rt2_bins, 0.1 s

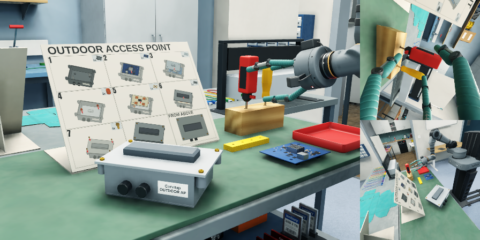R 627 -130 178, 97 0 -25, 13 86 49, 100. Camera -75 696 314, 77 -59 -24, -60 -80 1

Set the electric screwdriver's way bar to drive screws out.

0 136 128 128 128 128 130 56
